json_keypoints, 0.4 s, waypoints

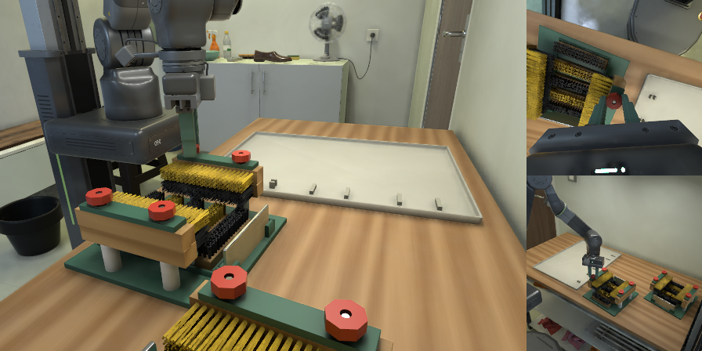R 396 -294 118, 1 0 -100, -35 94 0, 27. Base. Camera 693 -799 301, -30 88 -38, 95 32 -1
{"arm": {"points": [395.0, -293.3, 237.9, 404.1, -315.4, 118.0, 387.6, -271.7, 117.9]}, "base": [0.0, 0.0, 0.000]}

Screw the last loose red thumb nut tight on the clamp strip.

{"arm": {"points": [393.9, -292.3, 237.1, 404.1, -319.6, 117.2, 385.1, -265.1, 117.1]}}
